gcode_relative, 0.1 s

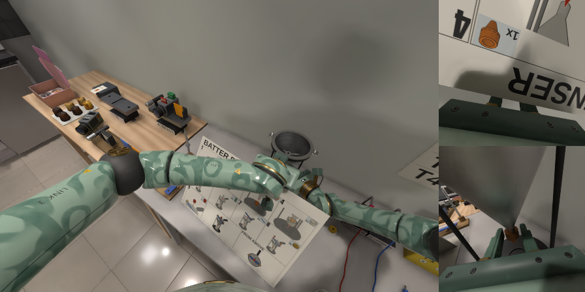R 542 -263 936, 87 46 -17, 46 -89 1, 34. L 433 -191 1092, 62 -44 -65, 56 83 -3, 28. Base. Head 0 47. Camera 104 -1 1536, 68 0 -73, -1 -100 0

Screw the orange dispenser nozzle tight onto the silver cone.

T1 G91 G1 X-0.2 Y-0.3 Z0.0 A0.0 B-0.1 C-6.0 S40.3
